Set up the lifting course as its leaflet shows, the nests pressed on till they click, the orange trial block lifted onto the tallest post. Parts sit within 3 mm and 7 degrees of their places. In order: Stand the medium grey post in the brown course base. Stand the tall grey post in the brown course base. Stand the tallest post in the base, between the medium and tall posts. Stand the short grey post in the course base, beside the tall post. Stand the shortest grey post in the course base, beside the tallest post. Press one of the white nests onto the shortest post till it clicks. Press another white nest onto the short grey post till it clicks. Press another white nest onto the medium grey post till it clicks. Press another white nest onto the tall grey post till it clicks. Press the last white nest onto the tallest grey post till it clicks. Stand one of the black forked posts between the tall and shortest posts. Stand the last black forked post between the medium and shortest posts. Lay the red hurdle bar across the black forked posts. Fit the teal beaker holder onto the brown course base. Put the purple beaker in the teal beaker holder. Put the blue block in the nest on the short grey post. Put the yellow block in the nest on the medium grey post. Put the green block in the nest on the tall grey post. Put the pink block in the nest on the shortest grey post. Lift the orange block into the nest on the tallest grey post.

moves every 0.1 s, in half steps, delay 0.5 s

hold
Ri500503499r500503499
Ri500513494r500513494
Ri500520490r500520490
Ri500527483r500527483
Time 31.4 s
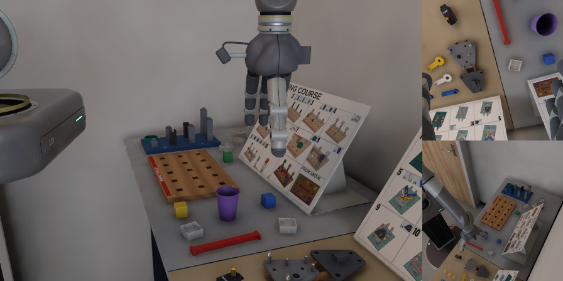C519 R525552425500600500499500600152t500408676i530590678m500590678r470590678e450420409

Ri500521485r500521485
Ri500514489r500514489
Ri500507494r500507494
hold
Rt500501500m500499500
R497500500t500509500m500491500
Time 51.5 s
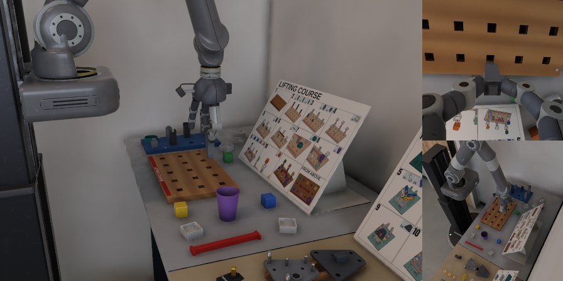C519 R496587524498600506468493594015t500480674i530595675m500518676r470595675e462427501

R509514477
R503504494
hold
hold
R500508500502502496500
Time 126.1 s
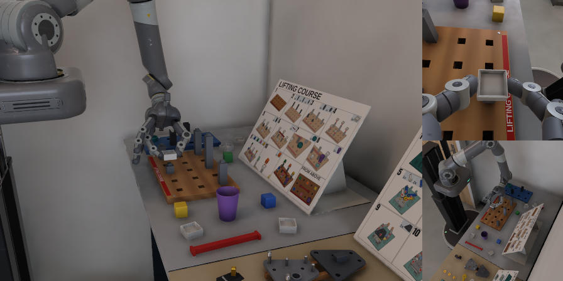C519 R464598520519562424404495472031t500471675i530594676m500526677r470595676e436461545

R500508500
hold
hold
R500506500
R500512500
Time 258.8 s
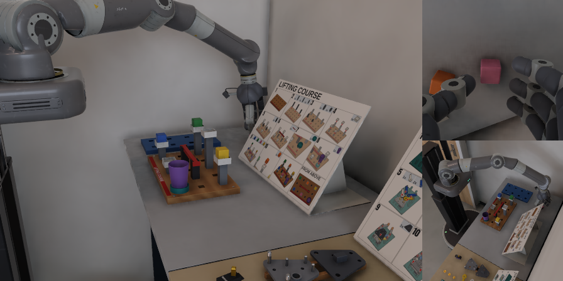C519 R536606603513599503521494598044t500465676i530532678m500532678r470532678e455498546

hold
R500500500t500506499i500492500m500493500r500493500
R500502500i500490500m500490500r500490500
Rt500506500i500495500m500496501r500496501
Rt500505500i500496500m500496500r500496500
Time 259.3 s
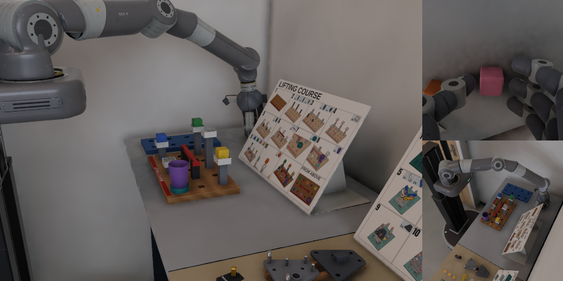C519 R536611602513599503521494598044t500465676i530532678m500532678r470532678e456502546

Rt500505500
Rt500503499
Rt500508497i500495499m500494499r500495499
Rt500514495i500492498m500491498r500493498
Rm500491497
Rt500510497m500489497r500495499
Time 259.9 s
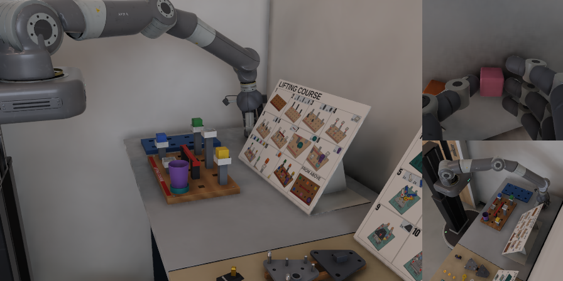C519 R536611603513599503521494598030t500472676i530525678m500525678r470525678e456502546

R500498500t500505499i500499500m500490498r500499500
R500484500500502500500t500502500i500501501m500491498r500501501
R498464498500504500500t500501500i500502501m500492498r500503501
R493436493500508500500t500500501i500503501m500493498r500503501e479444508
R486416484500512500500m500494498r500503501e467422510
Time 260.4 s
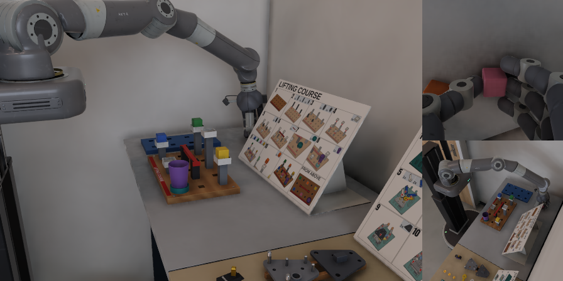C519 R536611603513599503521494598025t500478674i530517677m500526679r470518676e456502546

R475406471500516500500t500499500i500503501
R463408456498520500500m500496499
R452420442498522502500r500501500
R443434433498524502500r500501500
R440446427498526502500
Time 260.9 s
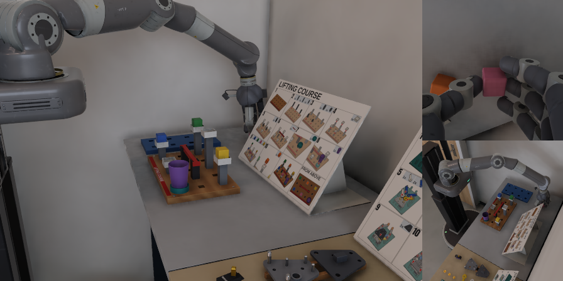C519 R536604602513599503524494597026t500476675i530517677m500525679r470518677e453495547

R434456422498528502500t500503499e435422485
R430468418498530502500e433430485
R430476418498530502500e440438481
R431484416498530502500t500504499i500500499m500496499r500499500
R429490414498530502500
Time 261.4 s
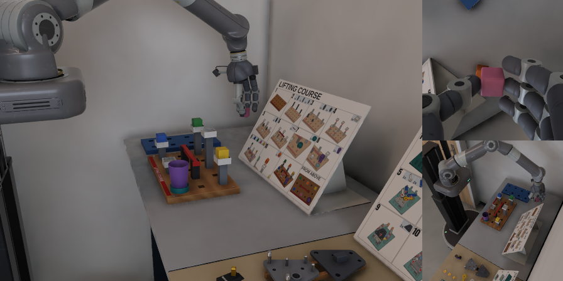C519 R525581589514599501542493591027t500473676i530520678m500524678r470521678e439466546

R429496414498530502500
R429500416498530502500
R429506416498530502500e454470481
R429512416498528502500
R429518416498526500500
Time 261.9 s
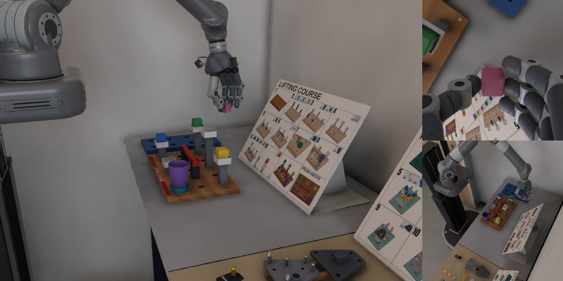C519 R506573567514599498564493576027t500474676i530520678m500524678r470521678e422446540

R433520416498524500500
R432528418498522502500
R434536422498522502500
R441550429498518502500
R452560440498514502500
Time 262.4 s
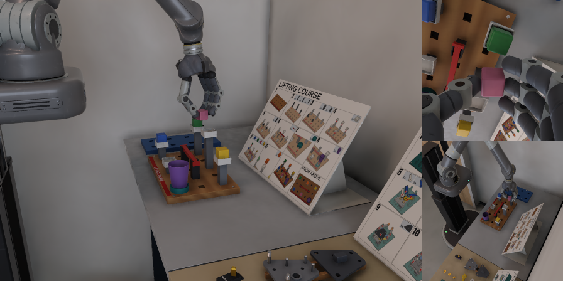C519 R486573544512599495583493556026t500474676i530520677m500524678r470520678e410435532

R472560465498510500500e547522515
R489552489500504500500e546526517
R498530500e531516507
R500510500
hold
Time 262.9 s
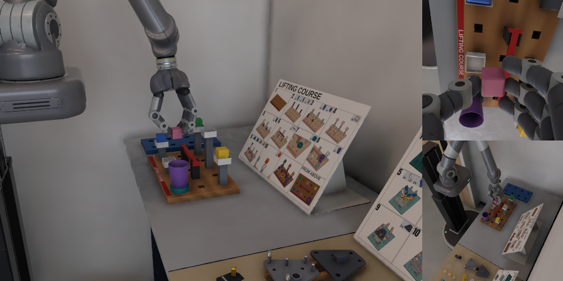C519 R468582522510599492593493537026t500474676i530520677m500524678r470520678e409430527

hold
hold
hold
R500510500
R502520502500500498500
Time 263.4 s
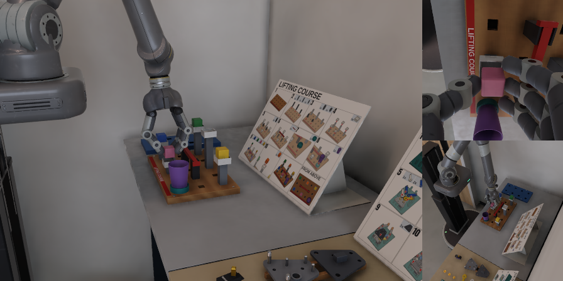C519 R464593518510599491594494533026t500474676i530520677m500524678r470520678e418434529

R502522502
R500518500
R498510500
hold
hold
